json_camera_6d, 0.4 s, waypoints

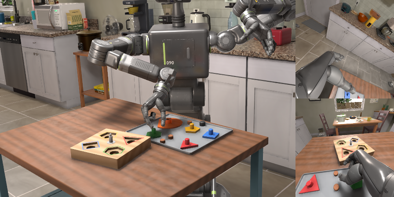R 35 99 1500, 25 90 -35, -93 12 -36, 19, tips 15 23 124, 15 70 125, 6 44 74, -10 40 66, -21 39 60. L 421 -210 1508, -39 74 -54, -92 -37 15, 96, tips 15 12 123, 21 -106 124, 4 -106 125, -13 -107 122, -28 -104 102. Base. Camera 595, -6 -96 -29
{"right": {"position": [0.035, 0.099, 1.500], "rotation": [0.279, -0.409, -0.869, -0.927, 0.122, -0.355], "gripper": 0.019, "thumb": [0.015, 0.023, 0.124], "index": [0.015, 0.070, 0.125], "middle": [0.006, 0.044, 0.074], "ring": [-0.010, 0.040, 0.066], "little": [-0.021, 0.039, 0.060]}, "left": {"position": [0.421, -0.210, 1.508], "rotation": [0.089, -0.559, -0.825, -0.916, -0.371, 0.152], "gripper": 0.096, "thumb": [0.015, 0.012, 0.123], "index": [0.021, -0.106, 0.124], "middle": [0.004, -0.106, 0.125], "ring": [-0.013, -0.107, 0.122], "little": [-0.028, -0.104, 0.102]}, "base": [0.000, 0.000, 0.000]}

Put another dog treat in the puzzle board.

{"right": {"position": [0.071, 0.098, 1.536], "rotation": [0.252, -0.407, -0.878, -0.940, 0.113, -0.323], "gripper": 0.020, "thumb": [0.015, 0.023, 0.124], "index": [0.015, 0.070, 0.125], "middle": [0.006, 0.044, 0.074], "ring": [-0.010, 0.040, 0.066], "little": [-0.021, 0.040, 0.059]}, "left": {"position": [0.421, -0.210, 1.508], "rotation": [0.088, -0.558, -0.825, -0.916, -0.370, 0.153], "gripper": 0.096, "thumb": [0.015, 0.012, 0.123], "index": [0.021, -0.106, 0.124], "middle": [0.004, -0.106, 0.125], "ring": [-0.013, -0.107, 0.122], "little": [-0.028, -0.104, 0.102]}, "base": [0.000, 0.000, 0.000]}
